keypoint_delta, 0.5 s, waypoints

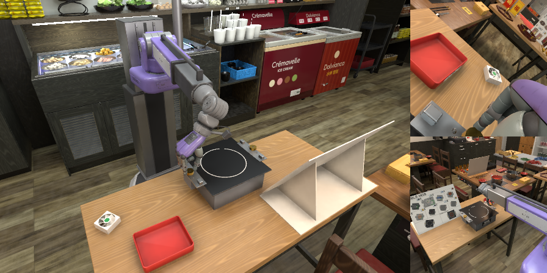R -53 554 650, 0 100 1, -84 0 -55, 5, tips 15 30 122, 15 67 123, 7 33 78, -8 29 71, -17 30 62. Base. Camera 668, 0 54 84, 100 0 0

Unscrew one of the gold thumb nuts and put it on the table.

R499500501478499505523499492t501516495i502485497m500498494r500499494l501500496 B500500500
